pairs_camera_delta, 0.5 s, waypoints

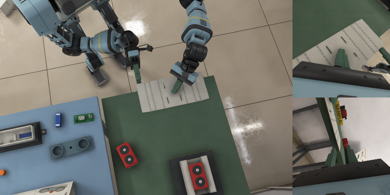R -35 -84 1301, 21 93 -29, 1 -30 -96, 33. L 128 -32 1277, -37 74 56, -82 -55 19, 0. Camera 1227, 0 -30 -95

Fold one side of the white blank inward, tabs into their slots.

R: position x=+8 y=+31 z=-1 rotation rx=+0.0 ry=-0.2 rz=-0.6 grip=-14 | L: position x=-1 y=+1 z=+6 rotation rx=+1.0 ry=+0.0 rz=-0.4 grip=+1
